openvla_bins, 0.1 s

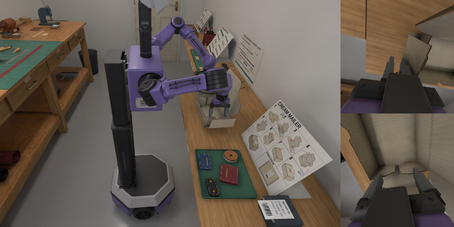R 292 8 1266, -4 80 60, 99 -5 13, 85. L 254 -181 1495, -4 80 60, 13 60 -79, 20. Base. Camera 841, 5 -80 -60

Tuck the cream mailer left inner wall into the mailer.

128 128 128 128 128 128 231 129 130 120 129 129 127 135 128 128 128
